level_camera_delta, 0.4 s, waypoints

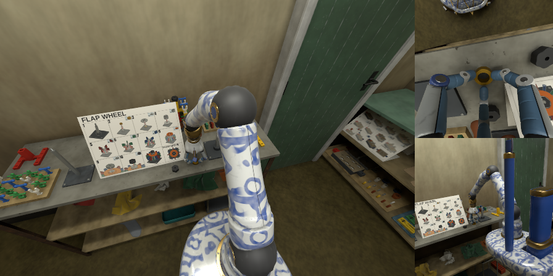R -62 663 495, -1 100 0, -91 -1 42, 32, tips 0 -25 144, 20 11 144, -20 12 144. Base. Camera 688, 0 72 70, 100 0 0

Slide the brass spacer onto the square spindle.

R501510500500500500515t500495503i507505503m494504503
